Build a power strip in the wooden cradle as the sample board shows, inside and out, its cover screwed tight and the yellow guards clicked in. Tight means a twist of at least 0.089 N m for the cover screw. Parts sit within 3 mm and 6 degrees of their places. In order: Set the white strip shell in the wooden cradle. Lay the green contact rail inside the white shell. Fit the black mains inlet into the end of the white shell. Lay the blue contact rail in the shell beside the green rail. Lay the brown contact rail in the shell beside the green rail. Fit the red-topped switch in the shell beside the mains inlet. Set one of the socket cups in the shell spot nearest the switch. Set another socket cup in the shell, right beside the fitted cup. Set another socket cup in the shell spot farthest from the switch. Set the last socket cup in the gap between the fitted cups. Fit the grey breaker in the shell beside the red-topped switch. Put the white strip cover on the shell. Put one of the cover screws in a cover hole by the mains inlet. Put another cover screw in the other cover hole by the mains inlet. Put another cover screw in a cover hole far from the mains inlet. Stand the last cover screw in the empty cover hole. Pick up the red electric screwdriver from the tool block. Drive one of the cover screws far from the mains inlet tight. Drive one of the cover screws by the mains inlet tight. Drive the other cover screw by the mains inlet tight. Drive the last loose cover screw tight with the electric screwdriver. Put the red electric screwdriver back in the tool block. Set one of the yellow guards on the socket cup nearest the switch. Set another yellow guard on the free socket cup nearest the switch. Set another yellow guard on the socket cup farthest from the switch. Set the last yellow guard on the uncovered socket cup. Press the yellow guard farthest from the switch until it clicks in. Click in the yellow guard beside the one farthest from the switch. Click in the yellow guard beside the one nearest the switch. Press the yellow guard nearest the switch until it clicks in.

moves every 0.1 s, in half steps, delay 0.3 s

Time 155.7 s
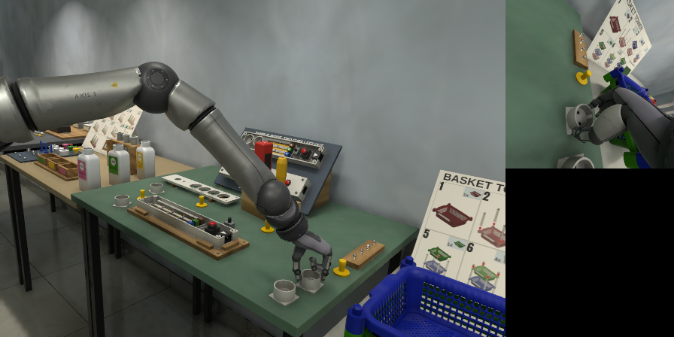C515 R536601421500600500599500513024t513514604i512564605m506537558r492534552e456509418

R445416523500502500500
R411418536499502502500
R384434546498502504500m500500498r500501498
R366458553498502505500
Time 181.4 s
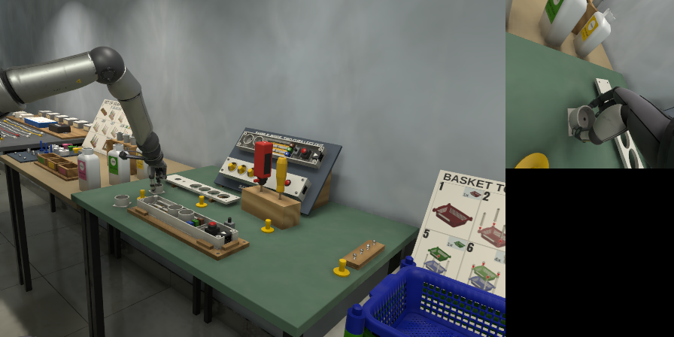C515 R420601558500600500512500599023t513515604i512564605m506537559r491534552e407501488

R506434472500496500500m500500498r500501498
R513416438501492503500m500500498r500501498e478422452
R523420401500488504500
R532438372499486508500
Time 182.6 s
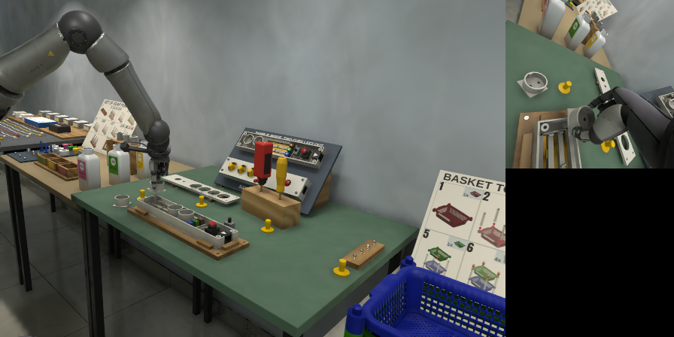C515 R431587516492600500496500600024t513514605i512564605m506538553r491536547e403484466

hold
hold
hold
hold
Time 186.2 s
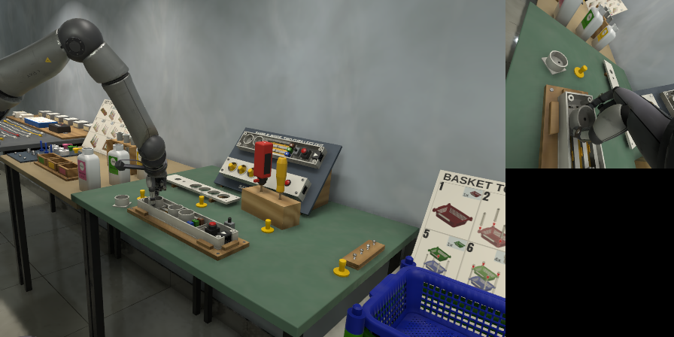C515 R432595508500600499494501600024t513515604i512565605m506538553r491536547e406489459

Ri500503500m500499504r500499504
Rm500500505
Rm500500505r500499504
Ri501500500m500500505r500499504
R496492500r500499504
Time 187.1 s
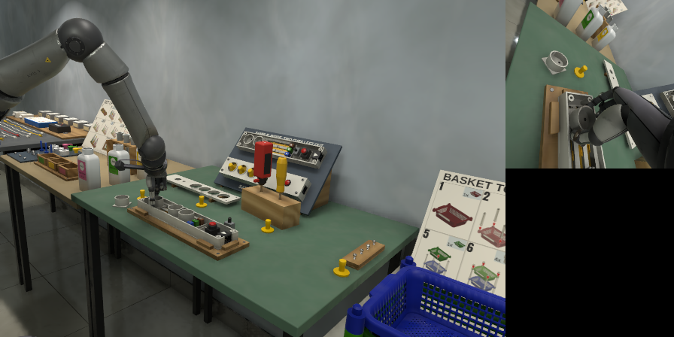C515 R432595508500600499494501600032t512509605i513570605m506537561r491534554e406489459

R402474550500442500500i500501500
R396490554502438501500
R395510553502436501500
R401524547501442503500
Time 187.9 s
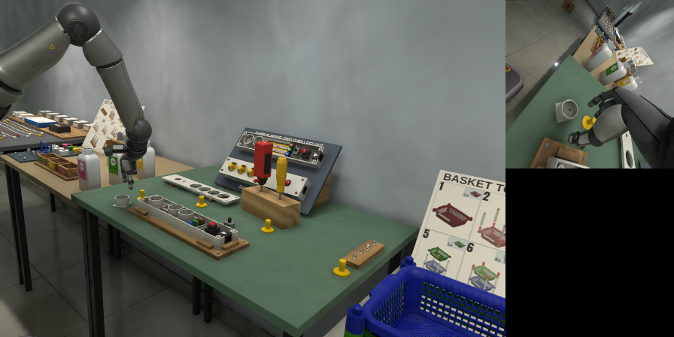C515 R407588521500600500444500583038t513505605i513574605m506536562r491534556e400480472

R495504502
hold
hold
hold
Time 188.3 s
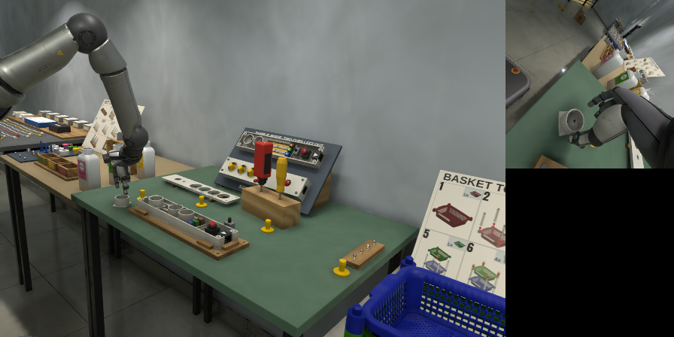C515 R402593523500600500437500577038t512505605i513574605m506536562r491534556e401484478

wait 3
R499518502
R499536502499500502500t500504500i500496500
R499544502i500495500
R500540500t500504500i500495500
R498526499t500504500i500495500
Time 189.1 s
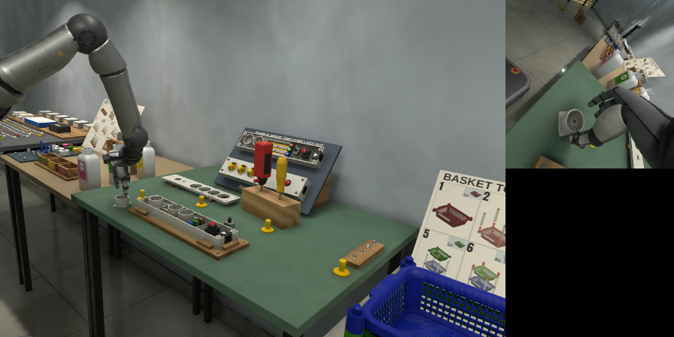C515 R402594523500600500437500577038t512505605i513574605m506536562r491534556e402484478

Ri500495500
Rt500504500i500495500
Rt500504500i500495500
Rt500504500i500495500
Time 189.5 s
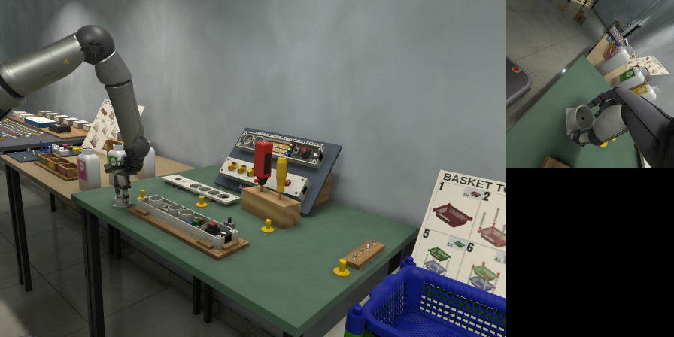C515 R402601523499600500437500577031t513509605i513568605m506536562r491534556e405490480

hold
Rt500508499i501492499m500500498r500500498
Rt501513498i502488497m500500497
Rr500500497
Rt501514498i501486497m500500497
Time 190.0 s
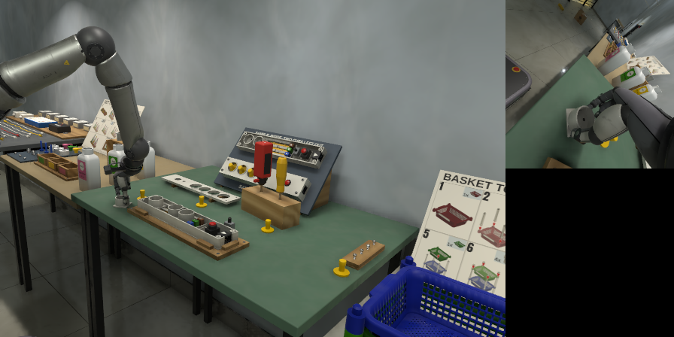C515 R402601523499600500437500577026t513512605i512564606m506536562r491534556e405490480

Rm500500497r500500498
Rr500500498
R499486502t501514498m500500497r500500498
R499462502
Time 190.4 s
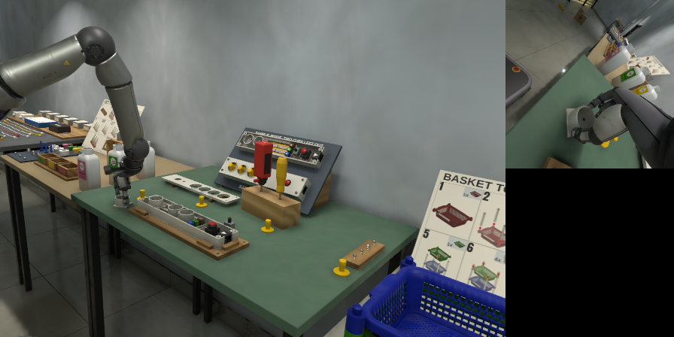C515 R402601523499600500437500577024t513513605i513563605m506537558r491534553e405490480

R509436495502506501500m500500498r500500498e474450479
R527414484502514501500e466438463
R554416468504526502500m500501498r500501498
R579438452505538502500
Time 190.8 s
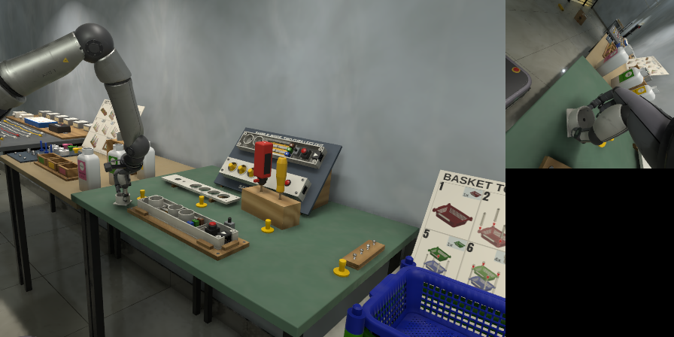C515 R402598523499600500437500578024t513513605i512562605m506537555r491534551e404489480

R595464442505546504500
R602484439506550505500r500501499e511508441
R605494438507550503500e518518442
R606500436505550502500e519524445
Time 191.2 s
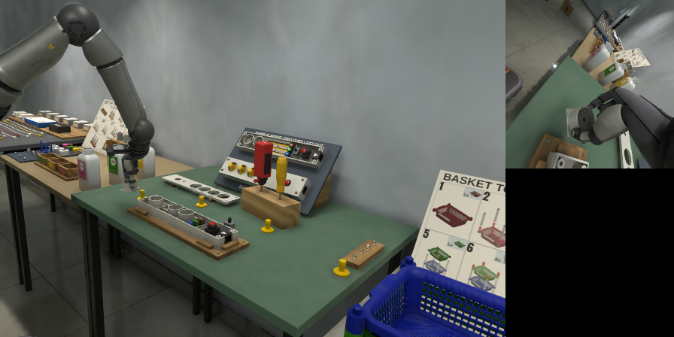C515 R412586518499600503450497587025t513513605i512562605m506537553r491535548e399480472

R602506439506546501500
R595516442504542500500
R573530456504530500500
R543542473502518501500
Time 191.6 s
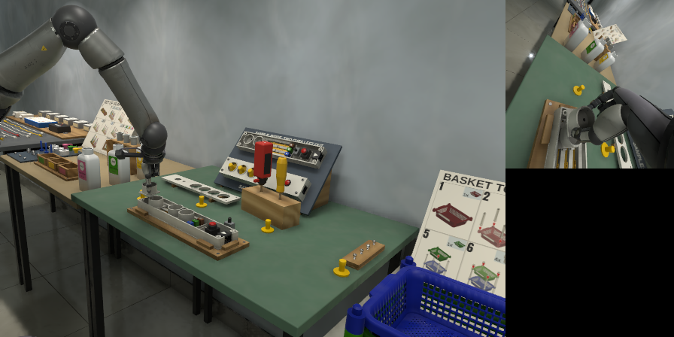C515 R430585507497600507477493597025t513513605i512562605m506538553r491535548e402482463

R518538490
R503524497
hold
hold
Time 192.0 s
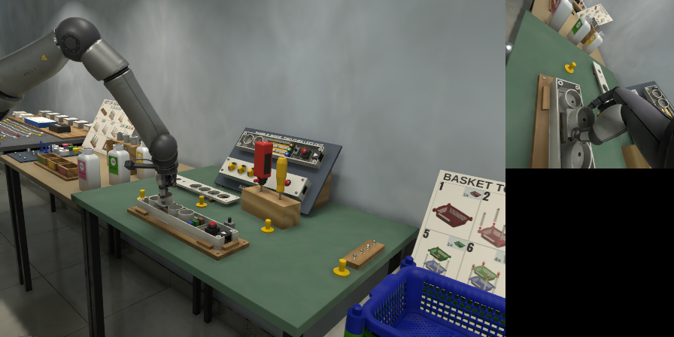C515 R441590500498599510493490599025t513513605i512562605m506538553r491535548e406488458

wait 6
Rt500514498r500501499
hold
R499498502
hold
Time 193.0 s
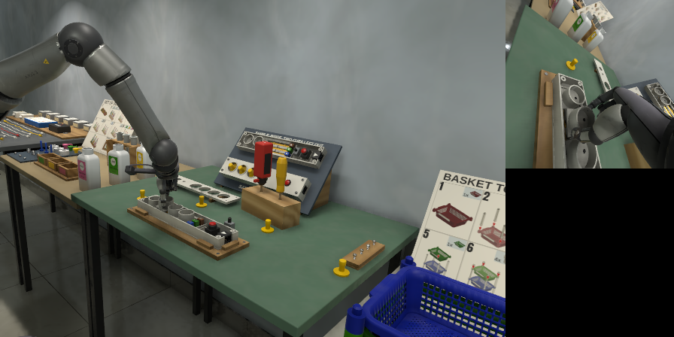C515 R442592500498600510494490599025t513513605i512562605m506538553r491535548e407491458

hold
hold
R497500503499500497500
R495502502
R495504502499502497500
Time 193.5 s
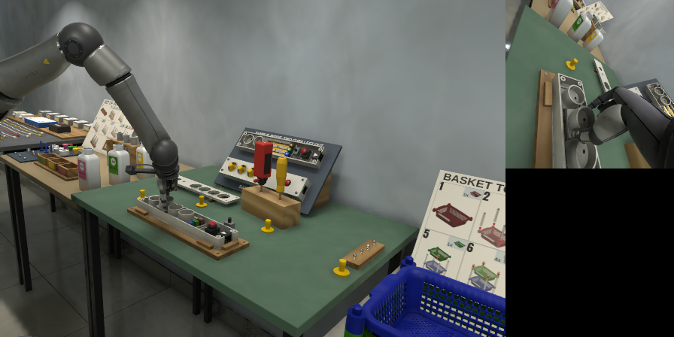C515 R442592500498600510494490599025t512513605i512562605m506538553r491536547e407491458

R497506501
R498504499
R499502493
R497502492498500499500
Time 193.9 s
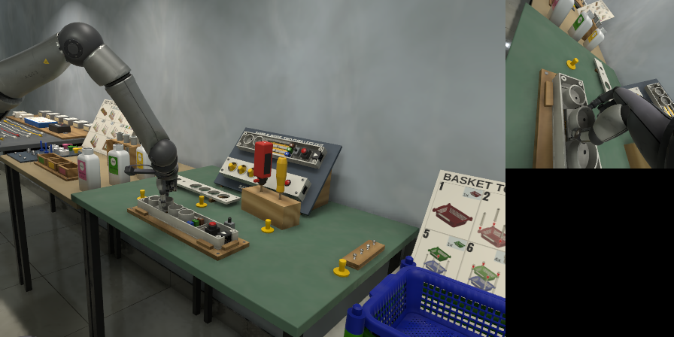C515 R441593501499600509494491599025t512513605i512562605m506538553r491536547e407491458

R496502494494500499500
R498504499490500498500e499498511
R498506504487500499500
R499506506487500499500
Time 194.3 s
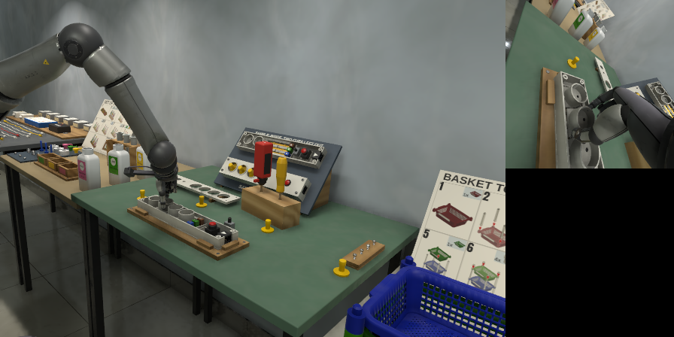C515 R441594500499600509495491599025t512513605i512563605m506538553r491536547e407491457

R499506508489500499500
R497504507491500500500
hold
hold
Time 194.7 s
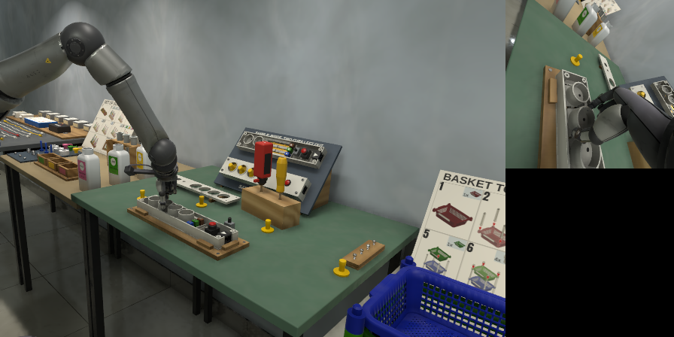C515 R441595500500600502495498600025t512513605i512563605m506538553r491536547e407490460

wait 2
Rt500507499i501493499
Rt501500500i500499500
Rt500499500i500502500
Rt500498500i500503500
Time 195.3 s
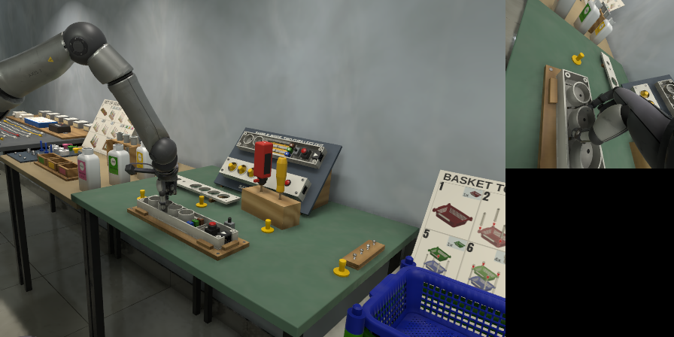C515 R441595501500600499495501600027t512511605i512563605m506538553r491536547e407490463

Rt500497500i500504500
Rt500496500i500505500m500499502r500499502
R499498502t500498500m500500505r500499504
Rm500500505r500499504
Rm500500505r500499505
Rt500501500m500500504r500499504
R500484500t501501500m500499504r500499504
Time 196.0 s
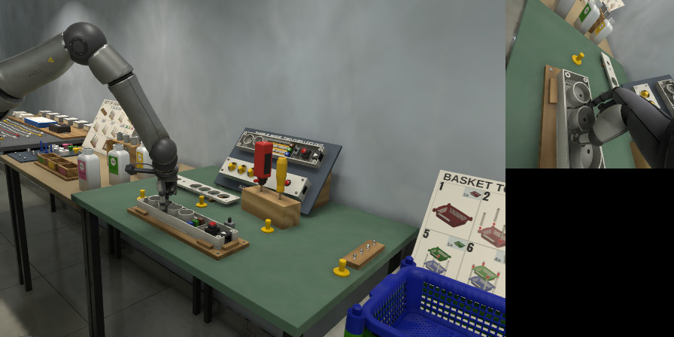C515 R441595501500600499495501600033t512508605i512569605m506537556r491535549e407490463

R503460499501504498500
R516446494501520498500t500505500i500496500
R534448489501544498500t500505500e478464486
R549462485500564500500t500501500i500498500e484474482
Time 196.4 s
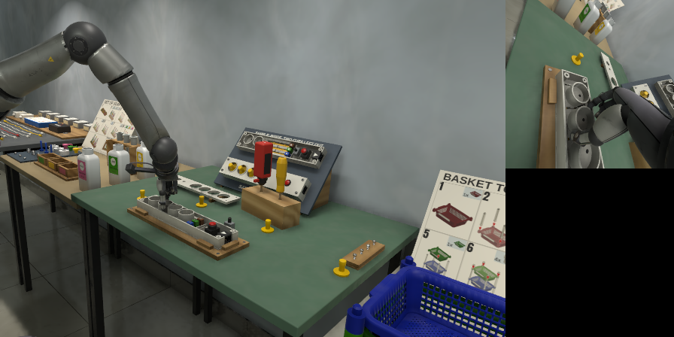C515 R441594501500600499495501600032t512508605i512569605m506536561r492534554e407490463

R557476482502576501500t501506500i501494500m500500499r500500499
R559486481502582501500t500502500i500498500m500501500r500500501
R559492481500584500500t500507499i501493499m500500499r500500499
R557494482500586500500t500499500i500502500m500500501r500500501
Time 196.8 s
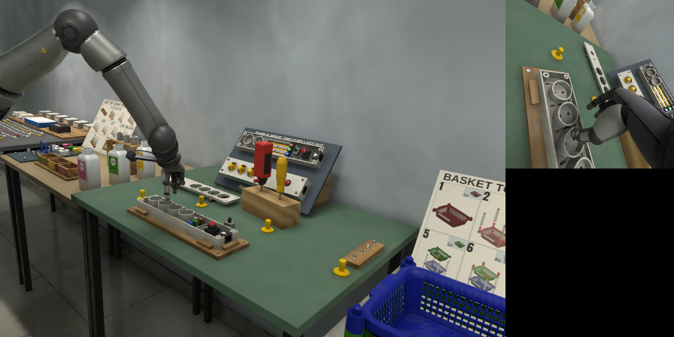C515 R447586499500600499520501598027t513512605i512566605m506536562r491534555e403484462

R556496484501586498500
R554498483500586500500e510548397
R550498481500586500500e515568395
R553496480500586500500
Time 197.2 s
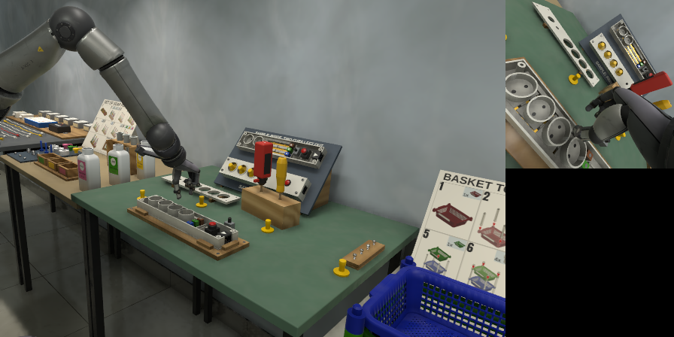C515 R458585496500600500564500577021t513516604i513563605m506536562r492534555e402483459

R555494481499586497500
R557498482499586497500
R556500484499586497500
R557504482499586497500
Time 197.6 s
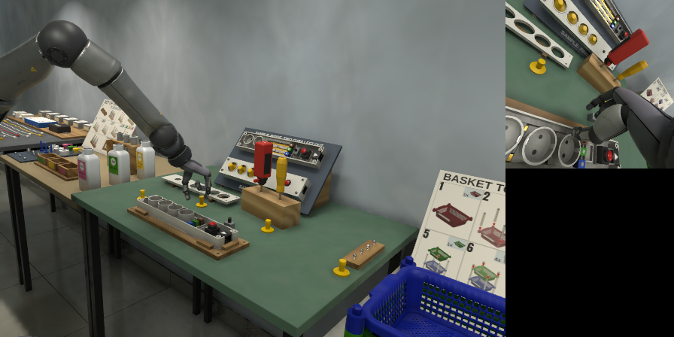C515 R467585493499600501593501537024t513514605i513565605m506536563r491534556e404491444

R558506483499584497500
R558510483500584500500
R558516483500582500500
R550526486500570500500
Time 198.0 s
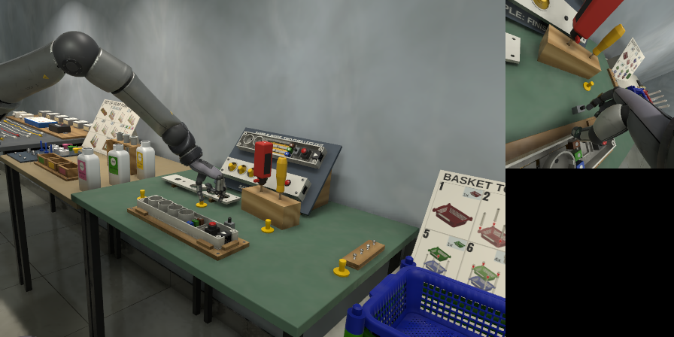C515 R477586489500600500599500487024t513514605i513565605m506536563r491534556e408496450

R540534490501552498500
R525532494501532498500
hold
hold
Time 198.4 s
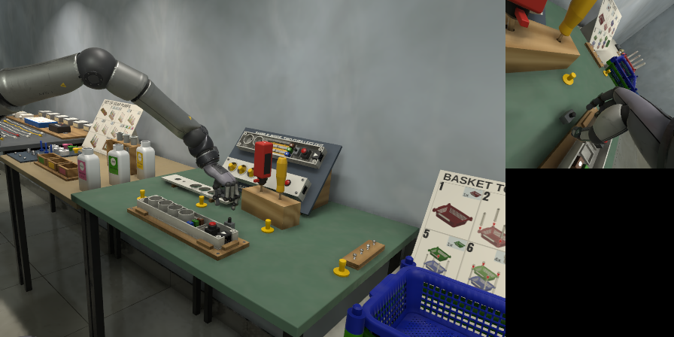C515 R487589486500600500583500445024t513514605i513565605m506536563r491534556e412503463

R498500499
hold
hold
hold
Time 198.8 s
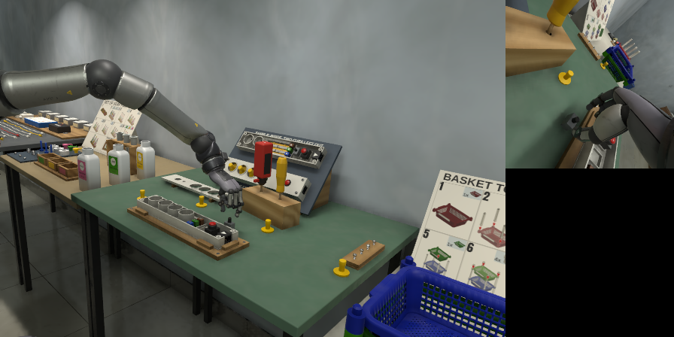C515 R489593486500600500578500437024t513514605i513565605m506536563r491534556e414509468

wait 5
R498496499
hold
hold
hold
R498518499499502502500
R498536499499504502500t500505500i500496500
R498546499i500495500
R498542499t500505500e505534509
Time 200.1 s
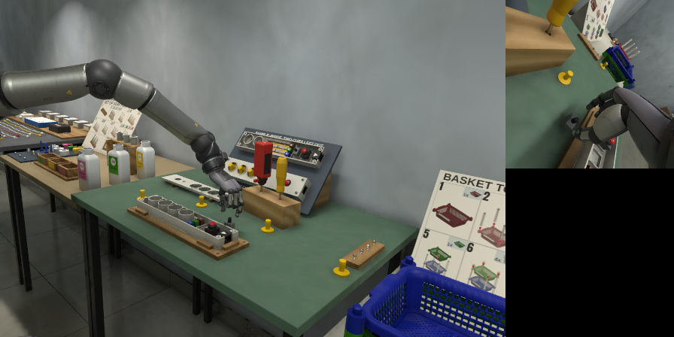C515 R489593486501600500578500437024t513514605i513565605m506536563r491534556e414509468

R496526498t500505500i500495500e504524500
Rt500505500i500495500e503512499
hold
R497498501t500505500i500495500
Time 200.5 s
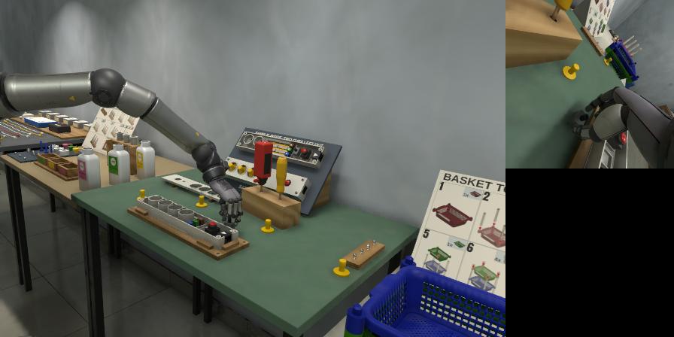C515 R489600486500600500577500436017t513519605i513561605m506536563r491534556e414514471

Rt500503499i500497499
Rt500508498i501492498m500500498r500500498
Rt501513496i502487496m500500497
Rr500500497
Ri502487497m500500497
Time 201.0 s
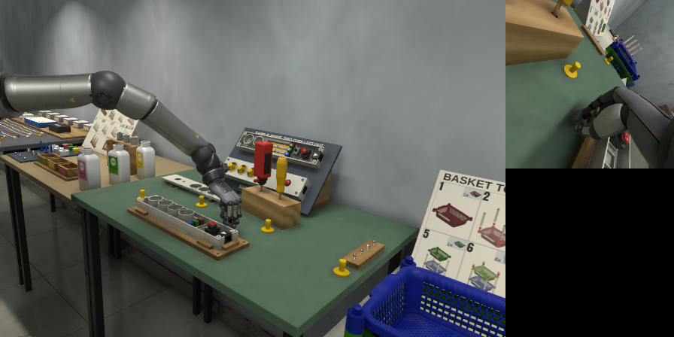C515 R489601485500600500577500436012t513522605i513557605m506536562r491534555e415515471

Rm500500497r500500498
Rr500500498
Rm500500497r500500498
R496488498500498500500
R496468498500494500500m500500497r500500498
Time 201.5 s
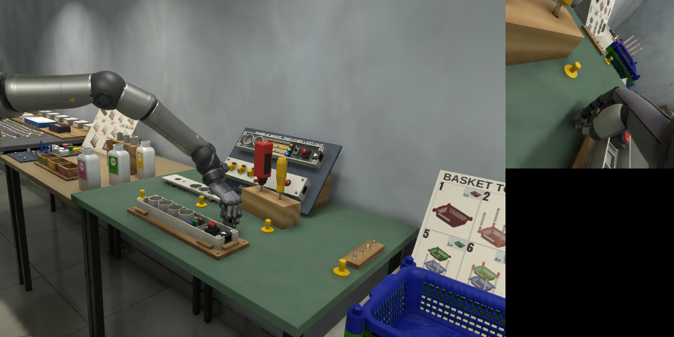C515 R489601485500600500577500436011t513523604i513556605m506536558r492534552e415515471

R494448495503480499500
R491440491506456501500
R484442486508434501500m500501499r500501498e483444398
R478448481510422502500
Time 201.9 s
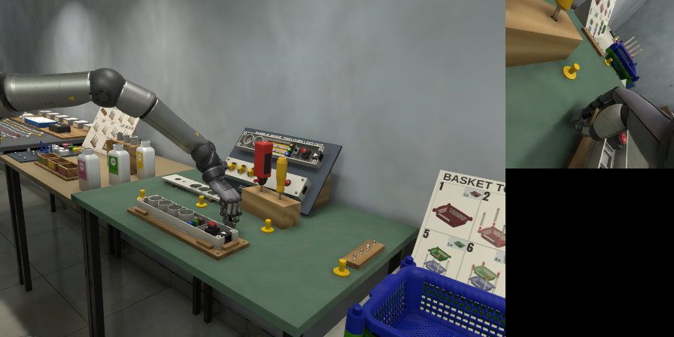C515 R489598485500600500578500437011t513523604i513556605m506536555r492534550e414513470

R472458479512416503500
R469468477511414505500
R466480474510414507500m500501499r500501499
R465490471508414506500e463566378
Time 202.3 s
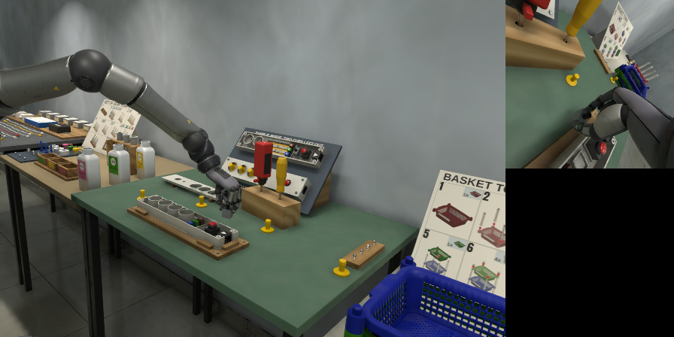C515 R487589483498600504595503469011t513523604i513556605m506537553r492535548e412504455

R463498470507412508500
R460506471507412510500e468590420
R462514476507414510500e479574453
R465520480505420509500e496544485
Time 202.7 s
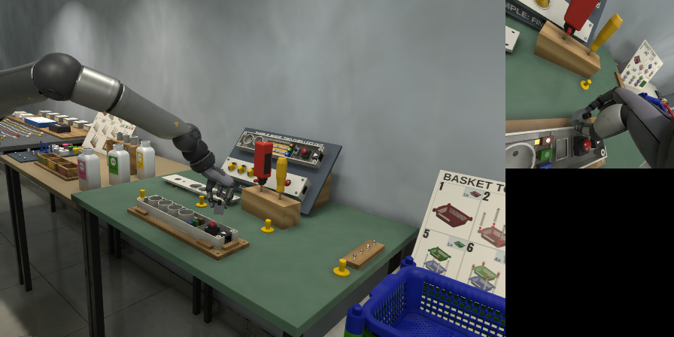C515 R482586478492599507599507512012t513523604i513556605m506538553r491536547e406507434

R473526483504432506500e505518504
R480532486503452503500
R488530492502470501500
hold
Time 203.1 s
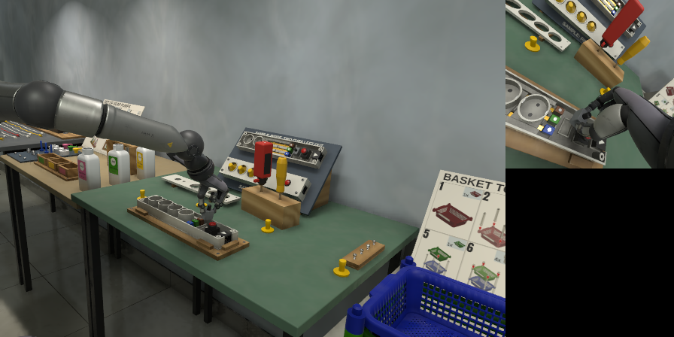C515 R475588473482598504578512561012t513523604i513556605m506538552r491536547e403520424

hold
R497500501
hold
hold
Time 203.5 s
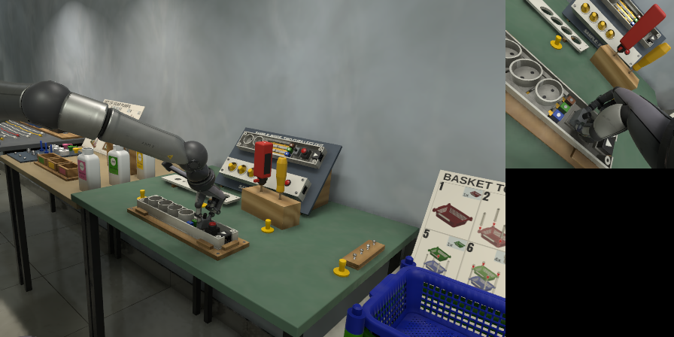C515 R474593472480598502566511574012t513523604i513556605m506538552r491536547e404520426

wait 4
R497498501
R497502503501502498500
R497506503503502497500
R497506501
R500506500
R504502500
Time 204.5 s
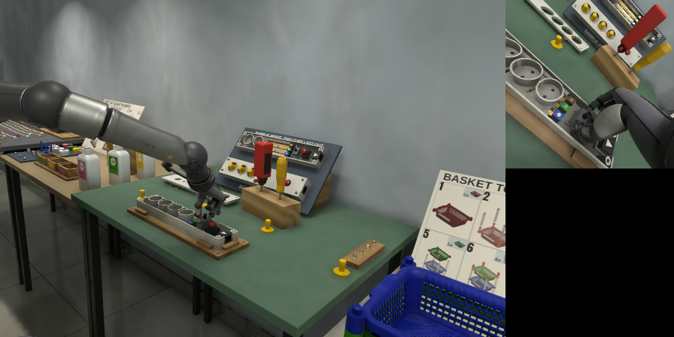C515 R473593472481598502566511574012t513523604i513556605m506538552r491536547e404520426

R505502498499502497500
R502500496497502492500
R493504501498500486500
R489506506497498477500e462572448
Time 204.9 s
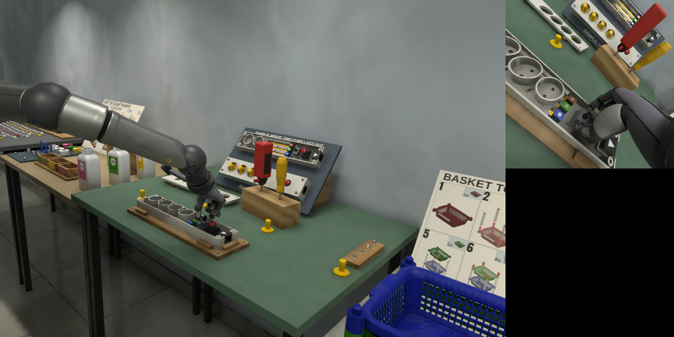C515 R474595472482598504567510574012t513523604i513556605m506538552r491536547e404521427

R486508507497498472500e453592448
R488506501496500474500e455580458
R489502499498502479500
R491502500
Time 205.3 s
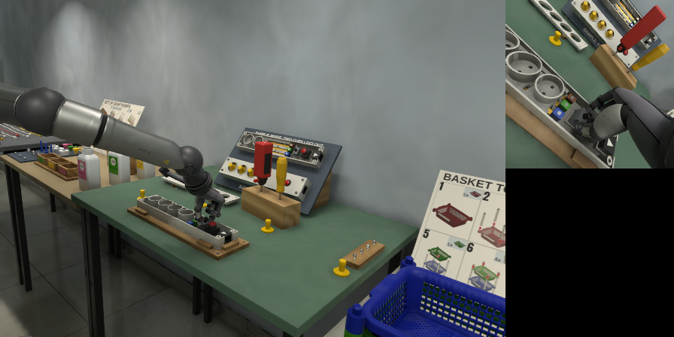C515 R474596472488599503567506574012t513523604i513556605m506538552r491536547e402525423

hold
R498500499499500497500
hold
hold
